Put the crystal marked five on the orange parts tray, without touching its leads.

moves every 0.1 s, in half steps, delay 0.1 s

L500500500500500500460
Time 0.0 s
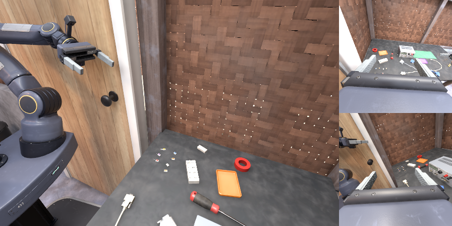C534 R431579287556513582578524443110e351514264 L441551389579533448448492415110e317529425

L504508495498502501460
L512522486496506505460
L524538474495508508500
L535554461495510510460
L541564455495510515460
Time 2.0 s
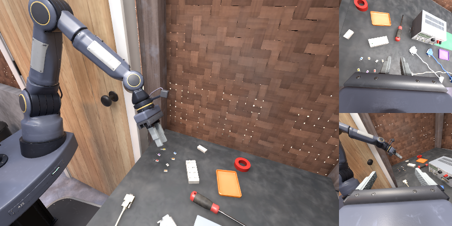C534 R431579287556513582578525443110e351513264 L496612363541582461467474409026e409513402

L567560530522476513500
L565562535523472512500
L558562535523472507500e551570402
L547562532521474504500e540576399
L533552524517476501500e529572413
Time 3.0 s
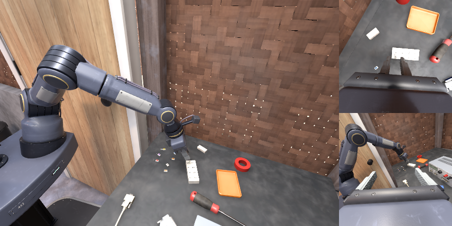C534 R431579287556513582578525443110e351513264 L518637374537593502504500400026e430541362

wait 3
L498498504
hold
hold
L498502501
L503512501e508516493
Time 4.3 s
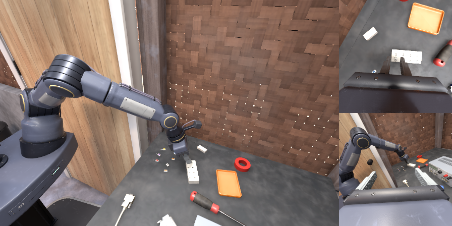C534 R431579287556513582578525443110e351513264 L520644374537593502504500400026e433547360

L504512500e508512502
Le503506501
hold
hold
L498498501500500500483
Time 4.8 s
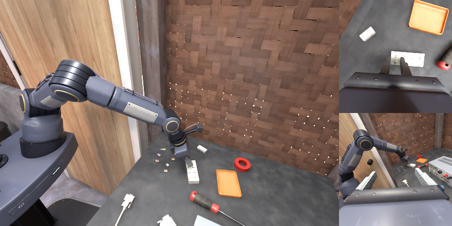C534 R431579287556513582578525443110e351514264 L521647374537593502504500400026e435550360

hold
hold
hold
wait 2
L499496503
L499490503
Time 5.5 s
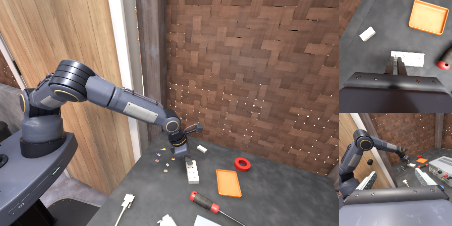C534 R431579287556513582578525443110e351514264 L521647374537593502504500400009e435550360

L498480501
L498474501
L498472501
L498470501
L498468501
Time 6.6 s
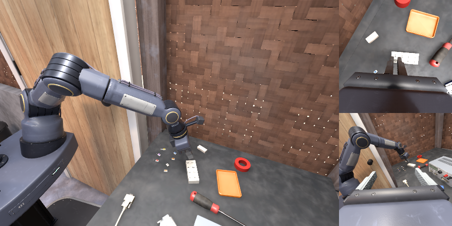C534 R431579287556513582578525443110e351514264 L521638374537593502504500400009e432545360

L504496500506514499500
L511494496514530496500
L517490490520544495500
L521488488526554494500
L524488486529560494500
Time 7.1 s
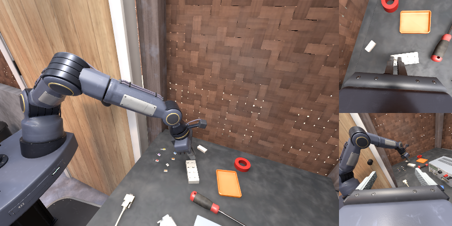C534 R431579287556513582578525443110e351514264 L524636373540591503479513403009e432545360

L526488485532564495500
L525490487534562494500
L523492484534560494500
L525492483535562493500
L526494485536560495500
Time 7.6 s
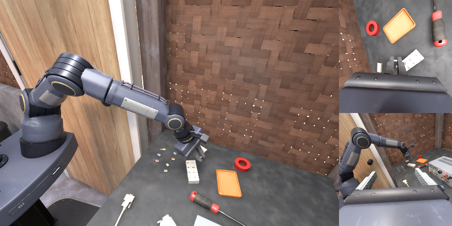C534 R431579287556513582578525443110e351514264 L531634368548588505432541440009e434546362

L527496484539560495500
L526500485539560495500
L526502485539560495500
L526500485540558497500
L526504485543558498500
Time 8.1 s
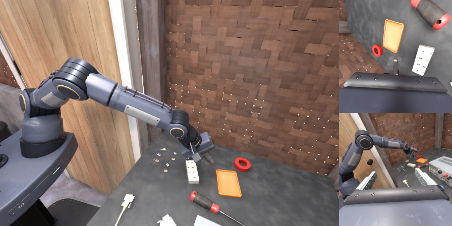C534 R431579287556513582578525443110e351514264 L539634363555583508417555504009e436550362

L524508486543556498500
L524508486543556498500
L522508487545556497500
L522510487545554497500
L524512486546554498500
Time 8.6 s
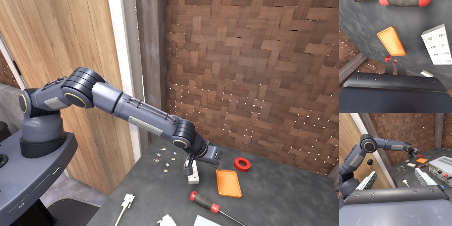C534 R431579287556513582578525443110e351514264 L546637359562578510438541566009e439556362

L522512487548552499500
L519512489547550500500
L515512491541544499500
L512516493532536499500
L511526491518520499500
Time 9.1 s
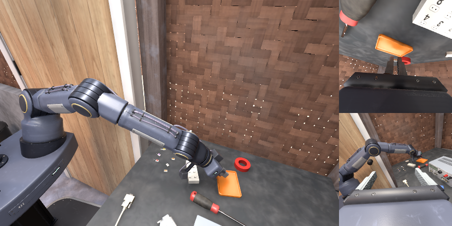C534 R431579287556513582578525443110e351514264 L552641355568573512477505597009e442563361

L510538494
L509538495
L505528497500500500500
L502514499
hold
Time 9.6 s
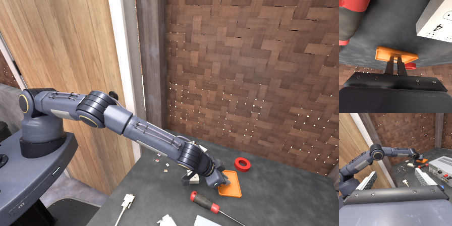C534 R431579287556513582578525443110e351514264 L555649353568572512483500598009e445573361

hold
hold
hold
L499498503500500500521
hold
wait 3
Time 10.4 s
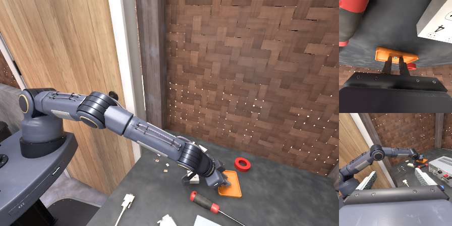C534 R431579287556513582578525443110e351514264 L555649353568572512483500598026e445574361

hold
L494490501499500503500
L488474500497500511500
L480456498497500518500
L467444496495500526500
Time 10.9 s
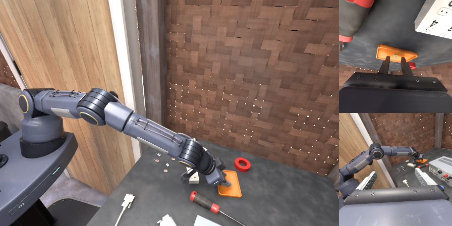C534 R431579287556513582578525443110e351514264 L553646353564576511483500598030e445571363

L456440493494500529500
L450440495494500529500
L452450494495500526500
L463464497496500521500
L477478497498500513500
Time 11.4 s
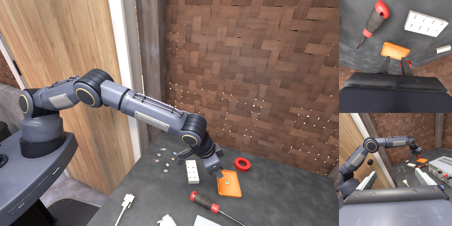C534 R431579287555513582578525443110e351514264 L542632351544589508483500599030e444559369

L488490500
hold
hold
L499498503
hold
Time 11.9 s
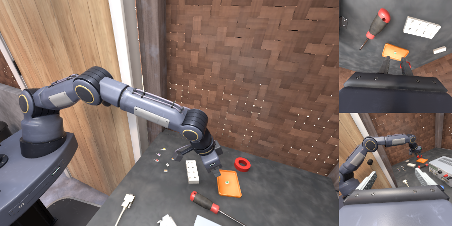C534 R431579287556513582578525443110e351514264 L540630351540591507483500599030e444557369

hold
hold
hold
hold
hold
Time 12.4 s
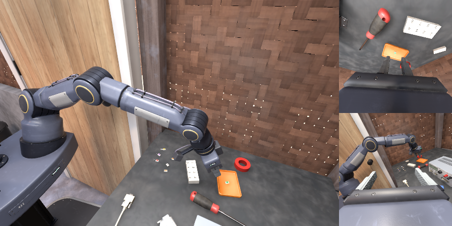C534 R431579287556513582578525443110e351514264 L540630351540591507483500599030e444557369

done
